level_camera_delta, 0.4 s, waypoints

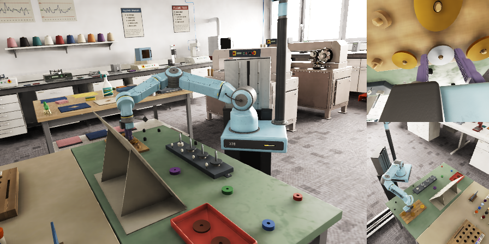R -316 446 1259, 0 100 0, -53 0 85, 47. Base. Camera 481, -2 29 96, 100 8 0

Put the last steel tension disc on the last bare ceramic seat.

R500497500500500500492
